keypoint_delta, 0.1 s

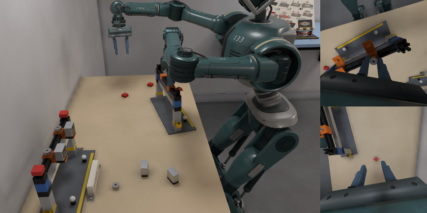R -195 477 1352, 7 97 -25, -96 0 -26, 43. L 43 535 1116, -1 100 1, -41 0 -91, 23. Base. Camera 734, -1 51 86, 100 1 0

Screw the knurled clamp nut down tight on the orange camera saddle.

R500500500 L500500500492500520508500480 B500500500
